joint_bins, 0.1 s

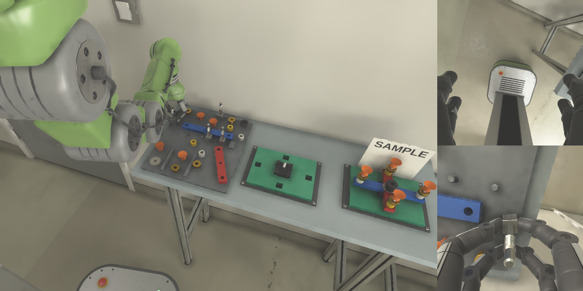R joints -5 21 20 55 140 119 53, 586 -155 31, 0 0 -100, -4 100 0, 12, tips 18 -13 146, 18 14 146, -18 3 146, -18 -6 146. L joints -17 -36 87 62 118 150 -125, 416 95 168, 0 0 -100, 17 -98 0, 126, tips 18 74 147, 18 -74 147, -18 -74 147, -18 74 147. Torso joints 809. Base. Camera -157 -431 721, 67 10 -74, 15 -99 0

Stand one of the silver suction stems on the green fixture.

128 127 130 129 126 131 127 0 128 128 128 128 128 128 128 128 128 128 128 128 128 128 128 128 128 128 128 255 128 128 128 128 128 128 128 128 128 128 128 128 128 128 128 128
